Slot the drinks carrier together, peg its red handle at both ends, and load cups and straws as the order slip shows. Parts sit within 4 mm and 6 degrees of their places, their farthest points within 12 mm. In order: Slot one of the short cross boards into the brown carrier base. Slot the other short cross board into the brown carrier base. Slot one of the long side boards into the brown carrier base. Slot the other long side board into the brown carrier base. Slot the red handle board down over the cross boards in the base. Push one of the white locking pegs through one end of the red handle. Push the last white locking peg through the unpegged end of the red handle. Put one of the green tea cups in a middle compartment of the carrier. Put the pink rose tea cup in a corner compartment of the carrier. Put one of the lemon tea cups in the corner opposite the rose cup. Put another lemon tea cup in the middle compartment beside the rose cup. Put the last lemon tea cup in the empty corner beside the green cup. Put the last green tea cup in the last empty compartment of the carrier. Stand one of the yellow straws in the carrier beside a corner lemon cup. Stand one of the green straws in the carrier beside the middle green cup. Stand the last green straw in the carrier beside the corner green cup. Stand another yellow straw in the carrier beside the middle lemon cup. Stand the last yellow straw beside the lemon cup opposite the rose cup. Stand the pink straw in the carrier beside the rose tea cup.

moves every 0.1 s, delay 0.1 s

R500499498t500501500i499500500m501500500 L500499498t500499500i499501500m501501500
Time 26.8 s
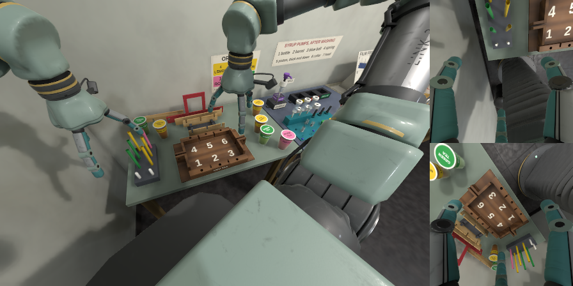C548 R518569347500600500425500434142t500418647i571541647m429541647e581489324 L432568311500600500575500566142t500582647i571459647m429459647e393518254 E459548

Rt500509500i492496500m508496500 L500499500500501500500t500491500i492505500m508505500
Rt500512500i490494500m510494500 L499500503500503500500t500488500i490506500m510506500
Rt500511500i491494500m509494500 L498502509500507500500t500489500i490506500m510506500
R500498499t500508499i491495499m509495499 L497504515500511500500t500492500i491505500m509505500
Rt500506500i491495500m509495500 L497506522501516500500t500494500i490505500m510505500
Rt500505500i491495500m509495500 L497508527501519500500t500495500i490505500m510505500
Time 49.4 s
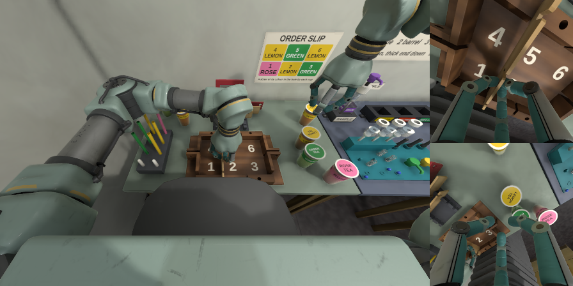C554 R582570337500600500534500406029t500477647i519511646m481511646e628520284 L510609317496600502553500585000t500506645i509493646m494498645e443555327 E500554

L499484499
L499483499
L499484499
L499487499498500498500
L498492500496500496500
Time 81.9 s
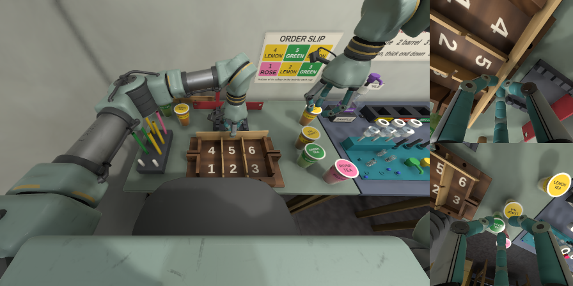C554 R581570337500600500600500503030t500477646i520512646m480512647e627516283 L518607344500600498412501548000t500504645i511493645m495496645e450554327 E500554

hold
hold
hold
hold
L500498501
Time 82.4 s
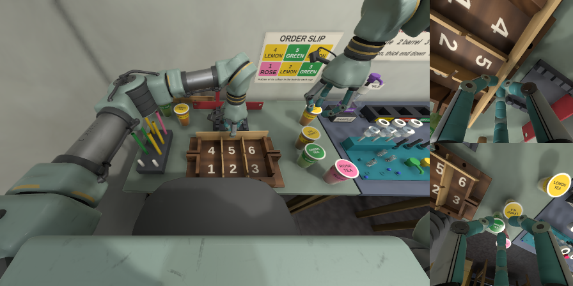C554 R581570336500600500600500503030t500477646i520512646m480512647e627516283 L518606343500600498412501548000t500504645i511493645m495496646e450554327 E500554

L501499502
L503499503501500500500
L503500502
hold
L500499498
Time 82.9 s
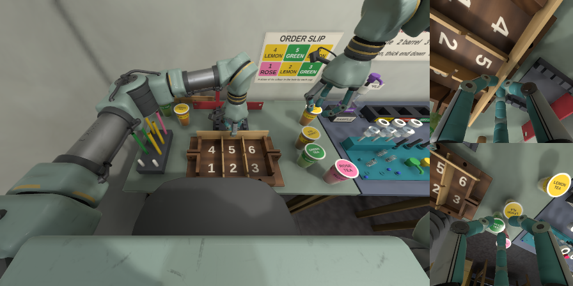C554 R581570336500600500600500503030t500477646i520512646m480512647e627516283 L519606344500600498412501548000t500504645i511493645m495496646e451553327 E500554

L500499495
L499499493
hold
L499499495
L497499498
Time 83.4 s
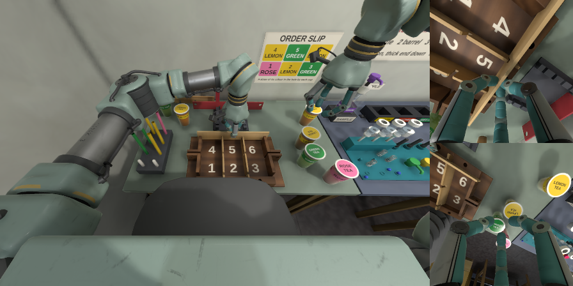C554 R581570336500600500600500503030t500477646i520512646m480512647e627516283 L519607343500600499412500548000t500504645i511493645m495496646e451554327 E500554

L495499500
L493499501
L494500502
L497500501
L499501500
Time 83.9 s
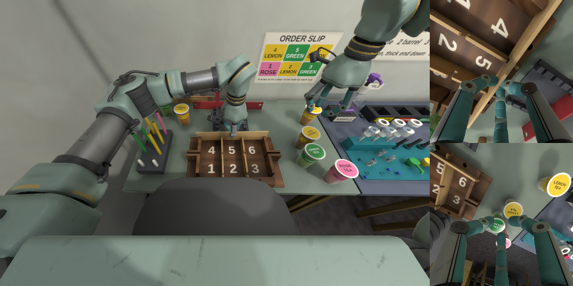C554 R581570336500600500600500503030t500477646i520512646m480512647e627516283 L518607344500600499412501548000t500504645i511493645m495496646e450554327 E500554

L501502499
L501504499501500500500
L500505498502501500500
L500506498
L500507498502500501500
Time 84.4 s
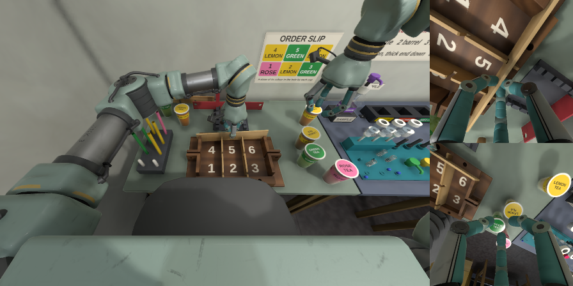C554 R581570337500600500600500503030t500477646i520512646m480512647e627516283 L518608344500600499412500548000t500504645i511493645m495496645e450555327 E500554

L501507498502500501500
L500506498
L499505498
L498505498502500501500
L498504498
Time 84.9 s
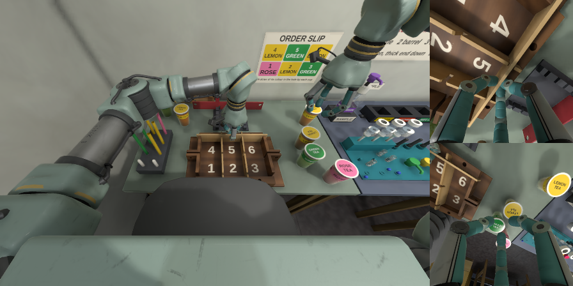C554 R581570337500600500600500503030t500477646i520512646m480512647e627516283 L518611343499600502413498549000t500504645i511493645m495496645e450556327 E500554

L499503498
L499502499500500500500
hold
hold
L499499499
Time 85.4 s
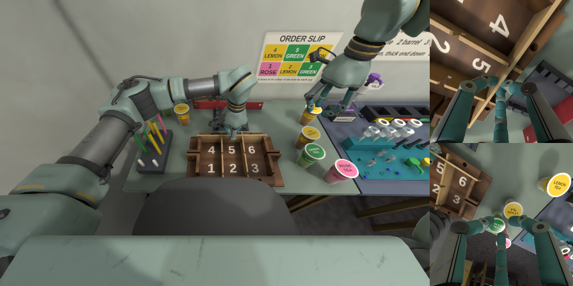C554 R581570337500600500600500503030t500477646i520512646m480512647e627516283 L518612343499600503413497549000t500504645i511493645m495496645e451557327 E500554

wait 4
L499499499
hold
Lt500473479m532519467
Lt500474478m531519467
Lm531518467
Lt500475478
Lt500476479m530517468
L499498499m530516468
L499499499t500480482i469519473m526514473
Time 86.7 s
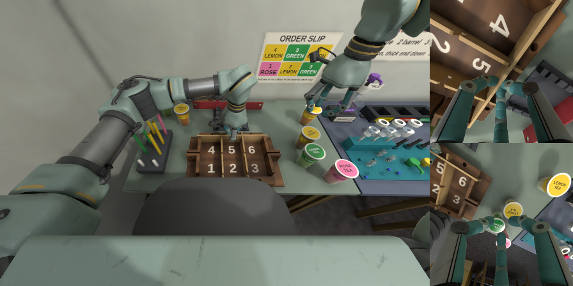C554 R581570336500600500600500503030t500477646i520512646m480512647e627516283 L518612343499600503413497549000t500504644i511493645m495496644e450557327 E500554

L499500499t500496493i482511488m511504489
Lt500514501i499501499m492493501
Lt500520503i506496502m484487505
Lt500520504i507495503m484486506
Lt500512502i508495502m487490504
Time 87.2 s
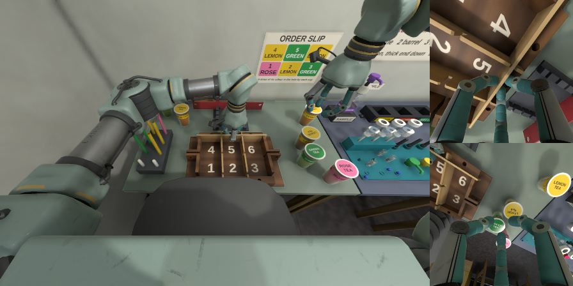C554 R581570336500600500600500503030t500477646i520512646m480512647e627516283 L518612343499600503413497549019t500519645i513493645m486490646e450557327 E500554

Lt500502501i504498501m493497502
Lt500497500i501500500m495500501
Lt500496500i499501500m497502501
Lt500497500m498503501
Lt500498500m499503501
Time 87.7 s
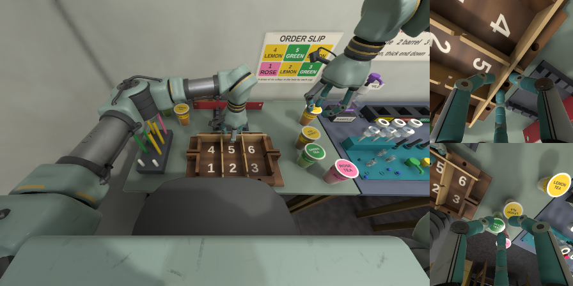C554 R581570337500600500600500503030t500477646i520512646m480512647e627516283 L518612343499600503413497549029t500523646i518490647m481487647e450557327 E500554

Lm499504501
L498497499t500499500m500504500
L498492499t500499500m500504500
L498481500t500502500i502498499m497502500
L498468501i502498500m498498500
L492462508502500500500t500501501m499497500
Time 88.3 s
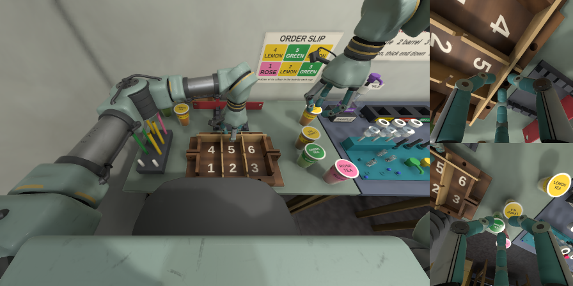C554 R581570337500600500600500503030t500477646i520512646m480512647e627516283 L518610343499600503413497549026t500522646i518490647m481492647e450555327 E500554

L482465520503501500500
L470475533504501500500i501500500
L462485544504501500500
L458493548505501500500
L457496551506501500500
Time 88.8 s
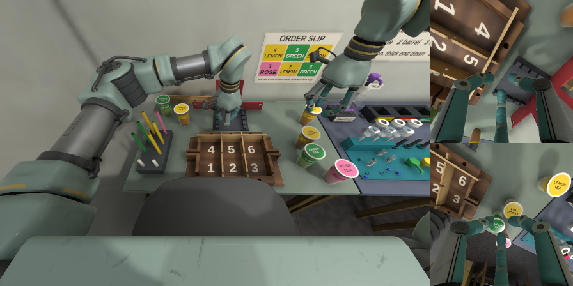C554 R581570337500600500600500503030t500477646i520512646m480512647e627516283 L510598353499600507413495549030t500523647i520489647m480489647e444545327 E500554

L457497551506501500500
L457497551506501500500
L457497551506501500500
L457497550507501500500
L456497551507501500500
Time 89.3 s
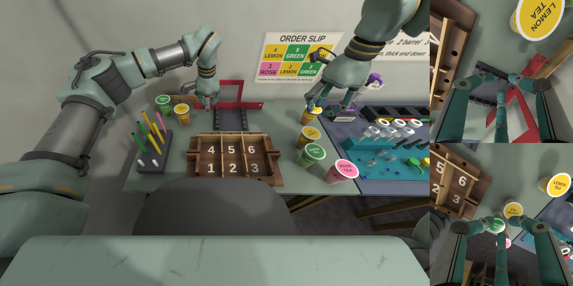C554 R582570336500600500600500503030t500477646i520512646m480512647e627516283 L493597375499599514414492550030t500523647i520489647m480489647e436543326 E500554

L456497550507501500500
L456497551506501500500
L457497550506501500500
L461503545506501500500
L469514536505501500500
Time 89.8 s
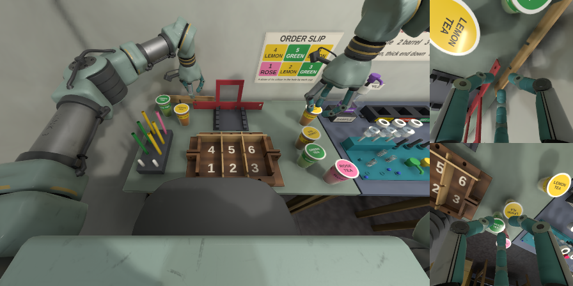C554 R582570336500600500600500503030t500477646i520512646m480512647e627516283 L475596397499597522415488551030t500523647i520489647m480489647e435543326 E500554

L478522524
L488523512502500500500
L495516504
L498508499
L499502498
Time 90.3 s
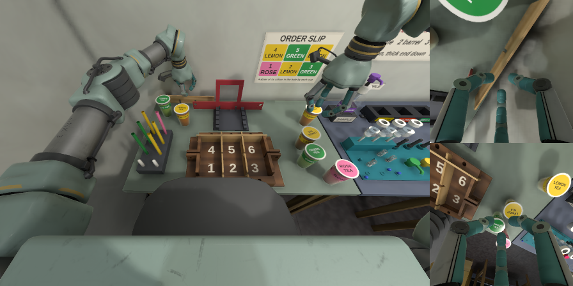C554 R582570336500600500600500503030t500477646i520512646m480512647e627516282 L466604408500596527415486551030t500523647i520489647m480489647e440548327 E500554

hold
hold
hold
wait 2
L500498496
hold
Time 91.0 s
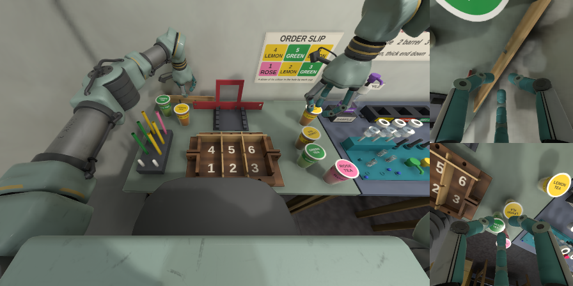C554 R582570336500600500600500503030t500477646i520512646m480512647e627516282 L467604408499596527415485551030t500523647i520489647m480489647e440548327 E500554

hold
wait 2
L497502499
L495506500501501499500
L494512501
L494517501t500495500i496502500m505502500
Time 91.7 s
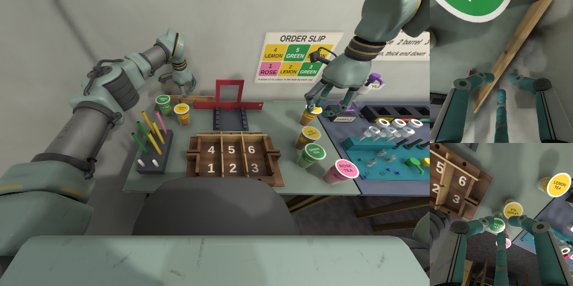C554 R582570336500600500600500503030t500477646i520512646m480512647e627516283 L466605408500596527415485551030t500523647i520489647m480489647e439549327 E500554

L496516501500501500500t500494500m505503500
L498512499t500494500i495503500m505503500
L499506498t500494500i495503500m505503500
Lt500494500i495503500m505503500
Lt500494500i495503500m505503500
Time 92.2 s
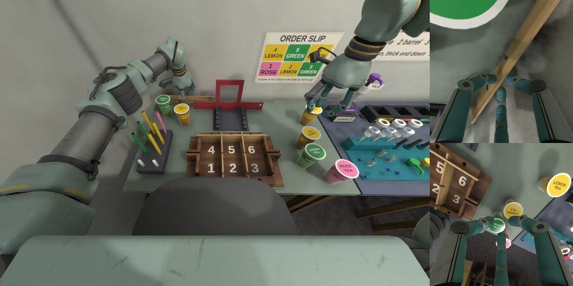C554 R582570336500600500600500503030t500477646i520512646m480512647e627516282 L465611409500596527416486552018t500516647i515491647m485492647e440552327 E500554

Lt500494499i495503499m506503499
Lt500494499i497502499m506503499
Lt500493499i499500499m505503499
Lm505503499
Lt500499499i497502498m502501499
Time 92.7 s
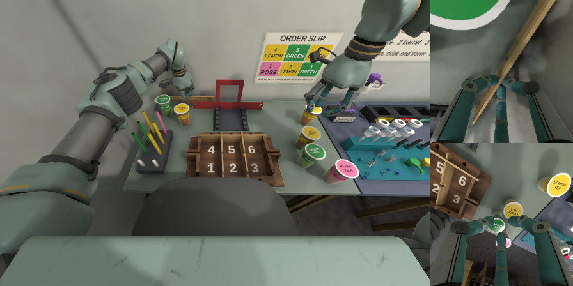C554 R582570336500600500600500503030t500477646i520512646m480512647e627516282 L465611409500596527416486552005t500508647i513492647m492496647e440553327 E500554

Lt500489493i482511489m515508490
L499497498t500478485i470518478m527516477
L499492498t500471477i463522466m535520465
L499485498t500472479i465521468m534519467
L500474498m533518467
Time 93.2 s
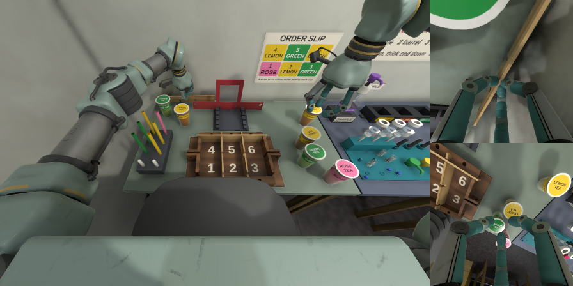C554 R582570336500600500600500503030t500477646i520512646m480512647e627516282 L465611409500596527416486552000t500506646i510493646m494497645e440552327 E500554

L500464497
L501452496
L502442495
L504435492
L509432489499500500500
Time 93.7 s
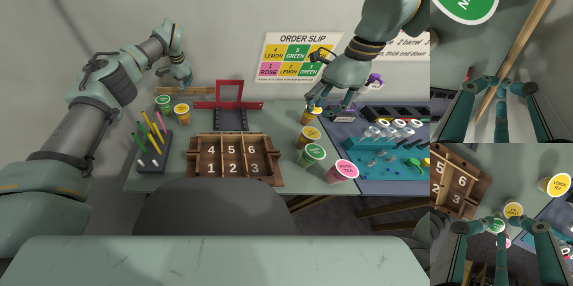C554 R582570336500600500600500503030t500477646i520512646m480512647e627516282 L466593409500596527416486552000t500505645i510493646m494497645e440540326 E500554

L516434482
L524439476498500500500
L533452467497499500500
L541466461496499499500e506484496
L546483454496499499500e502492499
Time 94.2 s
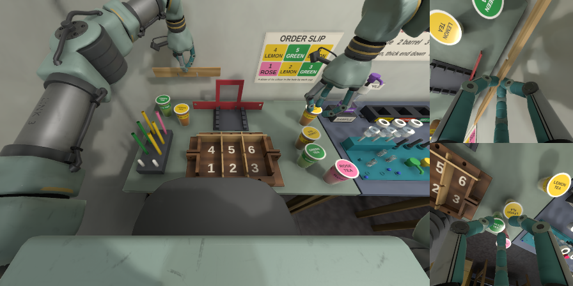C554 R582570336500600500600500503030t500477646i520512646m480512647e627516282 L473570402500597526416486552000t500505645i510493646m494497645e442527325 E500554

L546495450496499499500e498500500
L542502445495499500500
L538503441495499500500
L533504438495500500500
L529504436495500500500
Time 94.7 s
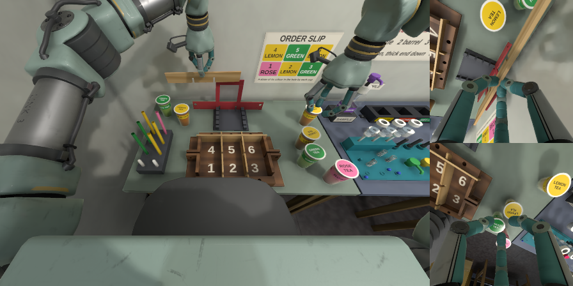C554 R582570336500600500600500503030t500477646i520512646m480512647e627516283 L492567382500598520415490551000t500505645i510493646m494497645e440525324 E500554

L526504434495500499500
L523504433495499499500
L521504432495499499500
L520503432495499500500
L519503432494499500500e510510503
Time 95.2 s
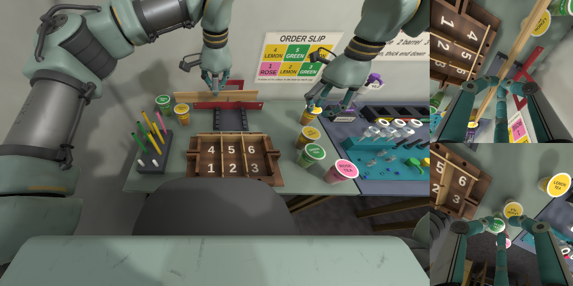C554 R582570336500600500600500503030t500477646i520512646m480512647e627516283 L503569354500599514414493551000t500505645i510493646m494497645e438526324 E500554

L519503432494500500500e516513504
L519504433495500500500
L519505432495500500500
L519508433495499500500
L518514435495499500500
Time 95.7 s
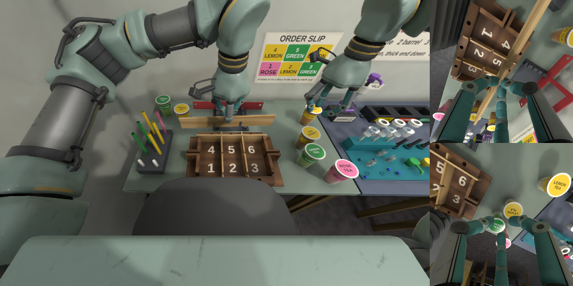C554 R581570337500600500600500503030t500477646i520512646m480512647e627516283 L513571323500600507414497551000t500505645i510493646m494497645e446531326 E500554

L516527442495499500500
L514540451
L509549466
L505551479498500499500
L501542490
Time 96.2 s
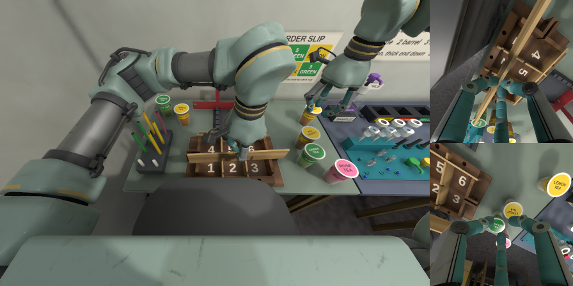C554 R581570337500600500600500503030t500477646i520512646m480512647e627516283 L519586302500600502413499550000t500505645i510493646m494497645e456547327 E500554

L500530495
L500515498
L499506499
hold
hold
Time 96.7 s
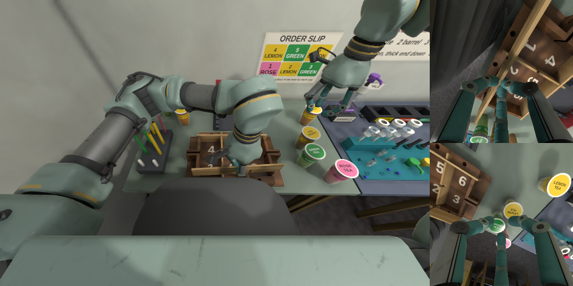C554 R581570337500600500600500503030t500477646i520512646m480512647e627516283 L519596301500600500413500550000t500505645i510493646m494497645e456553327 E500554

hold
hold
hold
L499499500
L499499501
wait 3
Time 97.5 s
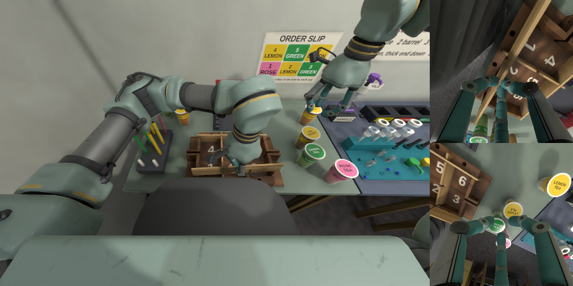C554 R581570337500600500600500503030t500477646i520512646m480512647e627516283 L519596301500600500413500550000t500505645i510493646m494497645e456553327 E500554

L498499499500502500500
L498501499500503500500
L497502499500505500500
L497502499500505500500
hold
L498500499
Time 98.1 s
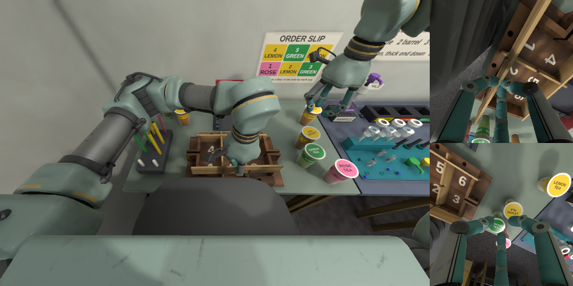C554 R581570337500600500600500503030t500477646i520512646m480512647e627516283 L518597301500600500416500554000t500505645i510493646m494497645e455554327 E500554

hold
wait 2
L499500499499500500500
L499501499
L499502500499500499500
L499503500
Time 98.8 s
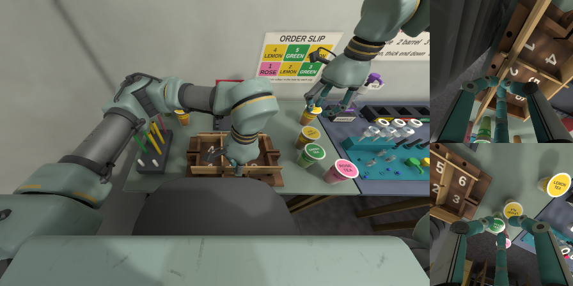C554 R581570337500600500600500503030t500477646i520512646m480512647e627516283 L518598301500600499417501555000t500505645i510493646m494497645e455554327 E500554

L499504499
L499505499
L500505499501500500500
L500505500502500500500
L499505500503500500500
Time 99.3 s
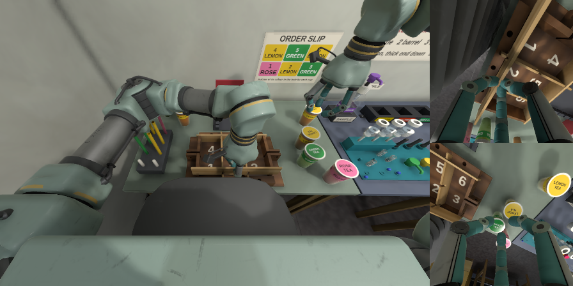C554 R581570337500600500600500503030t500477646i520512646m480512647e627516283 L518600302501600499417501555000t500505645i510493646m494497645e454556327 E500554

L499506500503500500500
L499506500
L499507500
L499499499
L498498500
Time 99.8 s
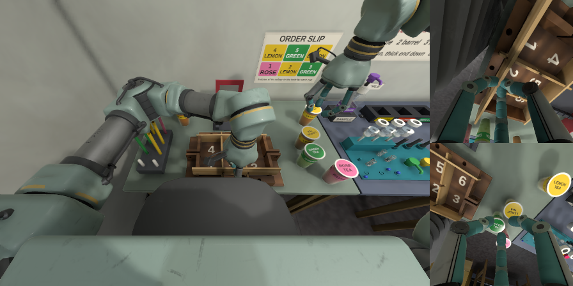C554 R581570337500600500600500503030t500477646i520512646m480512647e627516283 L519602302501600502417500555000t500505645i510493646m495497645e454556327 E500554

hold
hold
L499498499
hold
hold
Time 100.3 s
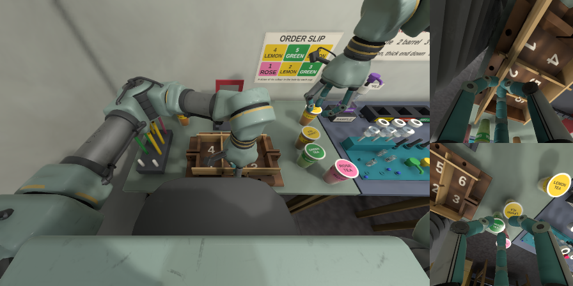C554 R581570337500600500600500503030t500477646i520512646m480512647e627516283 L518601302501600502417499555000t500505645i510493646m495497645e454556327 E500554

L499498499
L499497499
L499497499501500499500
L499498500502500499500
L498499500503500498500
L498501500503500498500
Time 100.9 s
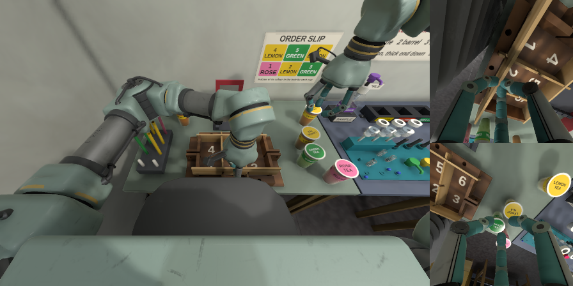C554 R581570337500600500600500503030t500477646i520512646m480512647e627516283 L518601302501600503417499555000t500505645i510493646m495497645e454556327 E500554

L498502500503500498500
L499504500
L499505500
L499506500500500500500
L499499499500500500500
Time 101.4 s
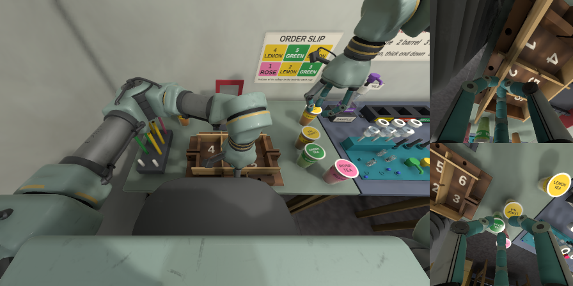C554 R581570337500600500600500503030t500477646i520512646m480512647e627516283 L518602302503600506417500555000t500505645i510493646m495497645e454556327 E500554

L499499501
hold
hold
hold
hold
hold
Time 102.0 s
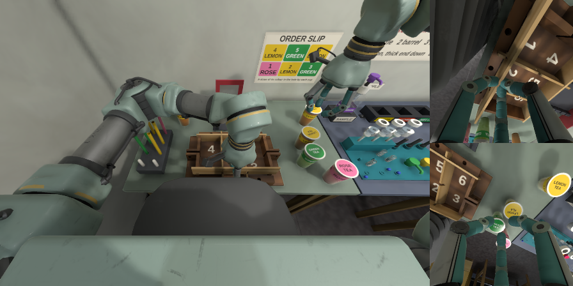C554 R581570337500600500600500503030t500477646i520512646m480512647e627516283 L518602303503600506417500555000t500505645i510493646m495497645e453556327 E500554

L499499500
L499497501
L500497501502500500500
L500499501503500500500
L500501500504500499500
L499503500
L499505500
